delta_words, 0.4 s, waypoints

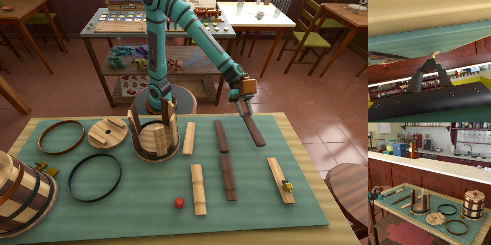R 306 585 557, 18 33 -93, 98 4 20, 36. Base. Camera 661, 2 76 64, 100 -3 0

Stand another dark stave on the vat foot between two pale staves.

R left 65 up 78 near 45 tipaway 28 tipleft 16 close 36 B500500500
